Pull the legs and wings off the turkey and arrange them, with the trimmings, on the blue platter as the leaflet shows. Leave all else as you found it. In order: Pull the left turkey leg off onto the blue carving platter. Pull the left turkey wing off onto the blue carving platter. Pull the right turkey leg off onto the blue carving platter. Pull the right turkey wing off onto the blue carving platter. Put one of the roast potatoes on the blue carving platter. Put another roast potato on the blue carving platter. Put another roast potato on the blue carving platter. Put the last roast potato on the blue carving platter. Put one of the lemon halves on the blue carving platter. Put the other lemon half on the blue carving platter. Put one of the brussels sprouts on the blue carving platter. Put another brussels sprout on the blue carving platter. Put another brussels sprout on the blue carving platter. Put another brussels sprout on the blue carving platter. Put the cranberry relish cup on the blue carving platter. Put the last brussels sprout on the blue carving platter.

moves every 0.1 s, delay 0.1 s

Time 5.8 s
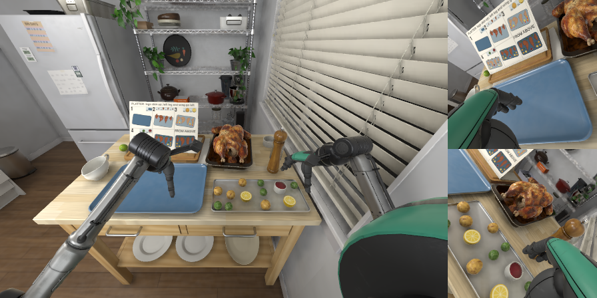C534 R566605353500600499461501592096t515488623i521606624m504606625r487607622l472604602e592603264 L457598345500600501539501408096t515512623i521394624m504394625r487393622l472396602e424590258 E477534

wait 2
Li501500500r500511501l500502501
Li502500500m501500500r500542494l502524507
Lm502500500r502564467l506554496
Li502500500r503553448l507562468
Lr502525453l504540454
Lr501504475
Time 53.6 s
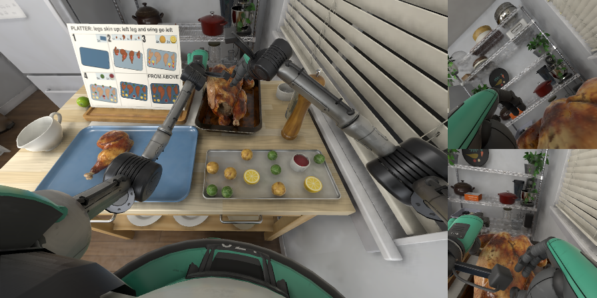C553 R510577379455583532529480594021t515528625i523565625m506565626r490540566l479539559e585566284 L482586420500573568500568427071t516496624i524410625m507410625r490460566l479461560e450587292 E509550

R495481519510495501500t501515496i500493498m500493497r500500498l500500499
R491482533513494502500t500502500i500499500m500499500r499500500l500500501 L500500500500500500500
R487488543514494502500t501510497i500495498m500495498r500500498l500500499 L497505504e495497503
R486496547514494502500t499495502i500501501m500501502r500500501l500500501 L494509509t501503500e490493506
R486506546515493503500t500504499i500498500m500498500r500500499l500500499 L493511511e491492508
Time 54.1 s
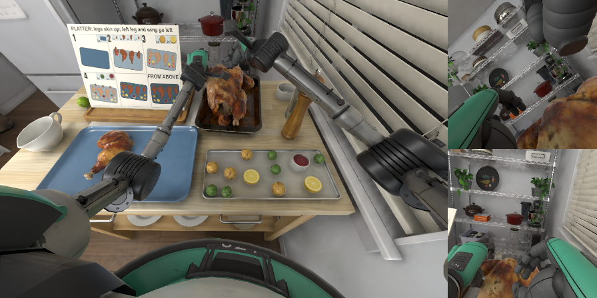C553 R505569394450575543521462590007t516537623i523560624m506560624r490540565l479539559e580564287 L481587421500573568499568427073t516498624i524410625m507410625r490460566l479461560e449586293 E509550

R487515542515493503500t501512496i499494499m500495498r500501498l500501498 L495510511t499500500e496492507
R492523528513495503500t500499500i500501500m500499500r500500501l500500501 L497510510t499498500e499493506
R497526513509497502500t499493502i501502501m500503501r500500501l500500501 L499509509t499496500i500504500m500503500e501492506
R500524504505499502500 L499508508t499493500i500507500m500505500
R500515501 L500506507t499494500
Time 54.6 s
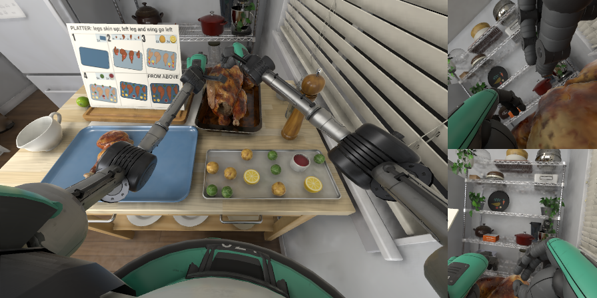C553 R501578409442563552514445583009t515536623i524560625m506560625r490540566l478539559e567564290 L479593426500573568499568427070t516496624i524412625m507411625r490460566l479461560e447582296 E509550

R500513499 L501505504t499494500i500506500m500505500
R500510500 L500502501t500495500i500506500m500505500
R500509500 Lt500495500i500506500m500505500
R500509500 Lt500495500i500505500m500505500
R500508500t499497501 Lt500495500i500505500m500505500
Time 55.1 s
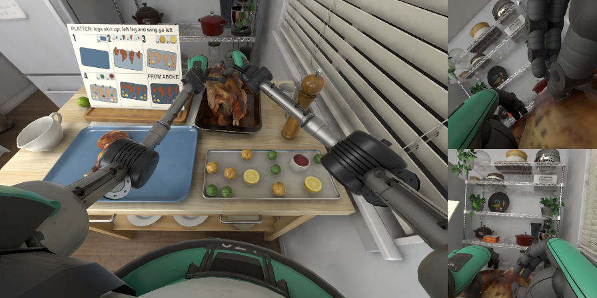C553 R500583409441562553515444582010t517536623i524561625m506562625r490540566l478539559e565568290 L479594428500573568499568427051t515487624i524423625m507419625r490460566l479461560e448581298 E509550

Lt500496500i500504500m500505500
Rt497493502 Lt500496500i500504500m500505500
Rt496492502 Lt500501500i500499500m500505500
Rt495490502 Lm500505500
Rt495489502 Lm500505500
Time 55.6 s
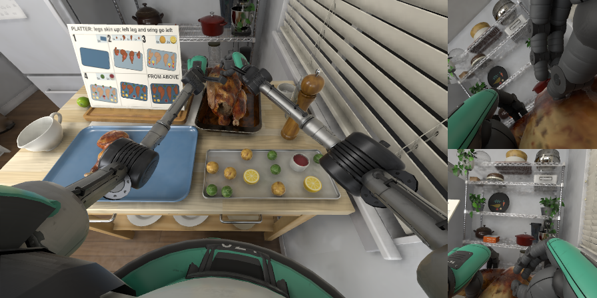C553 R500583409441561553515444582009t518537623i524561625m506562625r490540566l478539559e564568290 L479594428500573568499568427045t515486624i524425625m507426625r490460566l479461560e448581298 E509550

Rt494488502 Lm500505500
R500505501499500499500t494488502 Lm500505500
Rt493487502 Lt500499500m499500500
Rt493486503 Lt501481497i499508499m499507497r500500498l500500499
Lt503463491i498517497m499515494r500500497l500500497
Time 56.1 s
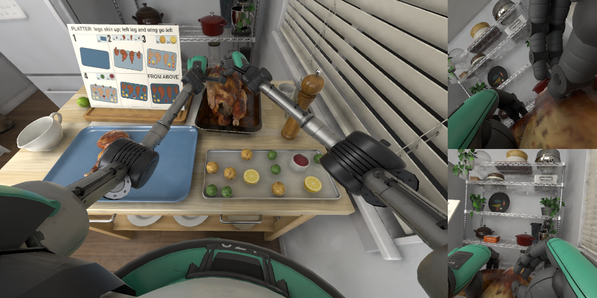C553 R500583409441562553515444582010t517536623i524561625m506562625r490540566l478539559e564567290 L479594428500573568499568427044t515486624i524424625m506431626r490460566l479461560e448581298 E509550

Rt493485503 Lt505453482i497523494m499522490l501500497
Rt493484502 Lt504455483r500500497
Rt493483502 Lt504453481i498524493m500524489r500500497l501499497
Rt492483502 L499499502
Rt492482502 Lr500500497
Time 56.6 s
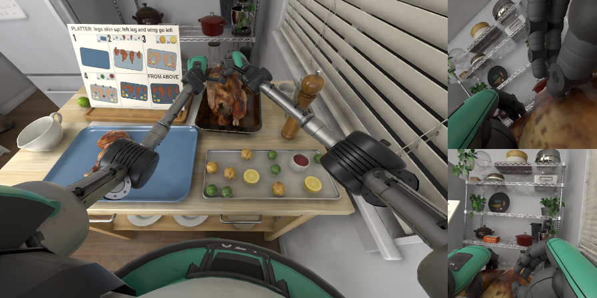C553 R500583409441562553515444582010t516536624i524561625m506562625r490540566l478539559e565567290 L479594428500573568500568427038t516482624i524427625m508432625r490460562l479461556e448581298 E509550

Rt492481502 Lr500500497l500500498
L501500502
Rt492481502 Li497522494m495523490r500499497l500500498
Rt492481502
R501511501t492480502
R502515501 Lr499499499l500499499
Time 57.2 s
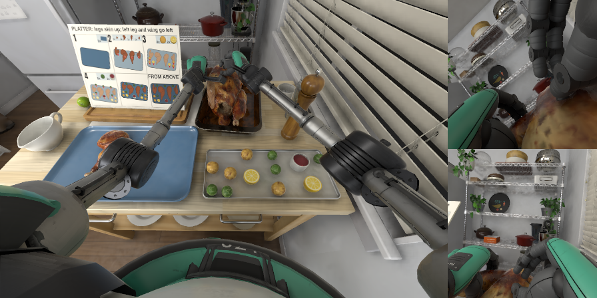C553 R500582409441561553515444582012t515534624i524561625m506562625r490540566l478539559e564567290 L479594428500573568500568427038t517483625i524428625m509433625r491459557l479460552e448581298 E509550

R502518501 L500498503
Rt491479502 L500495505
Rt490477502 L499491507r500499499l500499499
Rt488475503 L499488509
Rt487474503 L498485509
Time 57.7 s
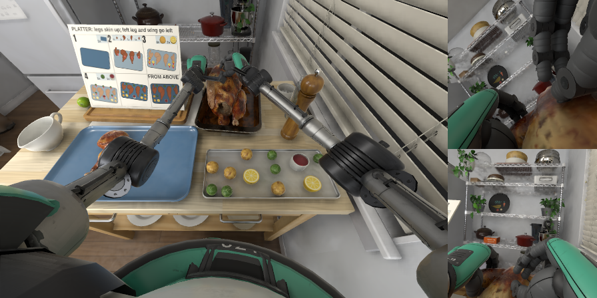C553 R500584409441561553515444581009t518537623i524561625m506562625r490540566l478539559e564568290 L479594429500574568500568426037t517485625i524430625m508435625r490458556l478459551e449579300 E509550

Rt486473503 L497482508t502449480i498517494m497518491r500499500
Rt485471502 L497475507t503448480i497518494m498518491
L497467506
R500514501t484470501 L499480503t506452481i497520493m499521489
Rt485469501 L500481503
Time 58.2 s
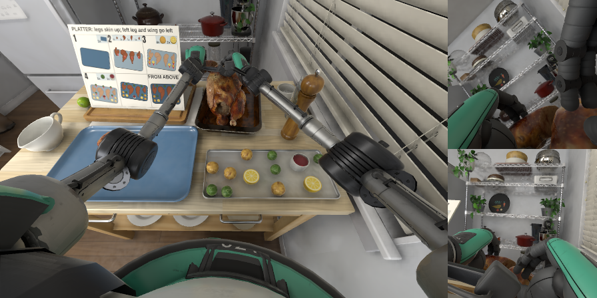C553 R500584409441561553515444581009t517538623i524561625m506562625r490540566l478539559e564568290 L478585432500573568500568427036t514484624i524431625m508434625r490457556l478458551e448576302 E509550

Rt485468501 L501487502
Rt485468501 L500494502
Rt485467501 L500499502
Rt485467501
Rt485466501 Lt507453481i497522492m503520490
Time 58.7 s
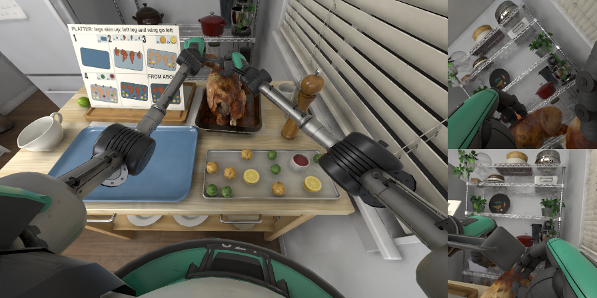C553 R500583409441561553515444581009t516537622i524561625m506562625r490540566l478539559e564568290 L478579432500573568499568427035t515483624i524430625m502436624r490457556l478458551e448574303 E509550

hold
Rt484466501
Rt484466501 L500502502
Rt484465501 Li498520494
Rt484466501
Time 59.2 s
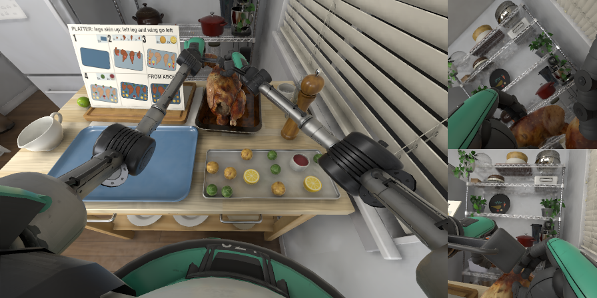C553 R500583409441561553515443581010t516536623i524561625m506562625r490540566l478539559e564568290 L478580432500573568499568427035t518483624i523432624m509436624r490457556l478458551e448574303 E509550

hold
hold
R502508501t485462499i500504500m500504500 Lt503455483i498518494m496520490
R502499501t485461499 Lt503457485i498517495m496519491
R502487501 Lt503459486m497518492
